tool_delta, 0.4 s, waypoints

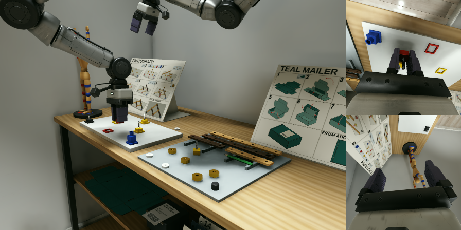R -128 -60 1193, -35 93 14, -50 -6 -86, 94. L -190 250 921, -1 99 -12, -66 8 74, 21. Camera 336, 0 25 97, 100 1 0

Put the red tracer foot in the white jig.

R500500500 L503579510501502502479
